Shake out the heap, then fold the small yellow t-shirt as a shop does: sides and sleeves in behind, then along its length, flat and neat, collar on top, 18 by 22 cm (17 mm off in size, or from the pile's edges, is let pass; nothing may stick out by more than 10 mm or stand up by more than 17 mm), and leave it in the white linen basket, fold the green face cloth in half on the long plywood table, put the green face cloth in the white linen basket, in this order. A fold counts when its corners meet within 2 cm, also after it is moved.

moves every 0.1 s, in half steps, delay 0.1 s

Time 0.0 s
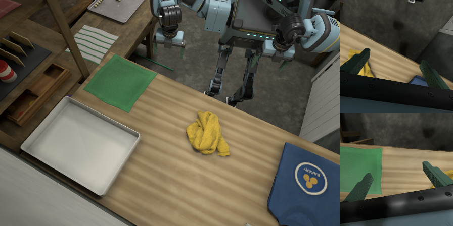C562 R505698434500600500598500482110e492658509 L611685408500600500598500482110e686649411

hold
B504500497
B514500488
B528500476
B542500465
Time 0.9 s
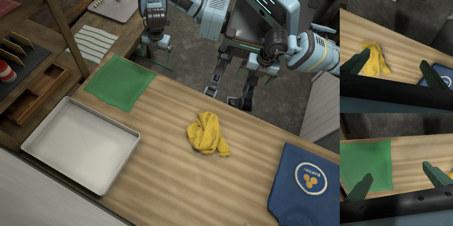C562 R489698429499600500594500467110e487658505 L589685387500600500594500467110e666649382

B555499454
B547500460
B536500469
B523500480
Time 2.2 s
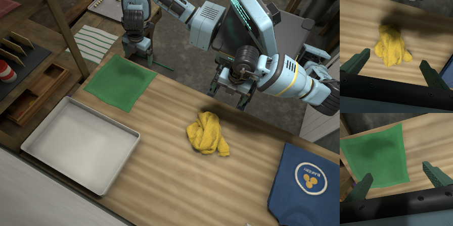C562 R471698426500600500588500453110e481658502 L564685369500600500588500453110e636649349

L514574533496514504470
L518588537494518504500
L518584535494518504473e507524484
L513582531494518504500
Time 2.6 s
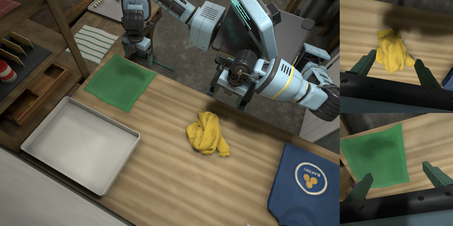C562 R471698426500600500588500452110e481658502 L566698375498600497584500445080e637654346

L511576526494518504484
L507574518496518504500
L505570512496516504494
L502568506496514502500
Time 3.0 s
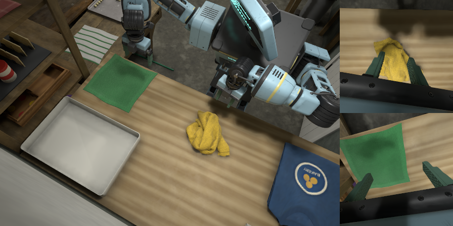C562 R471698426500600500588500452110e481658502 L569715380494600493576500435050e637660343

L502564502496510502496e492528492
L500562500498508502500e496524492
L500558500498508502495
L500554502498508502500
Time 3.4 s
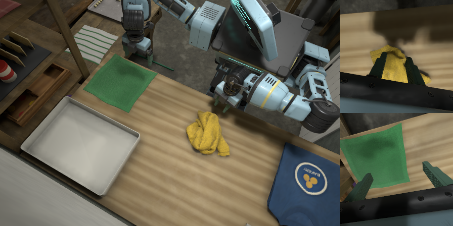C562 R471698426500600500588500452110e481658502 L569729381491599491570500429041e636666341

L500548500498506502500
L500530500498504502500
hold
hold
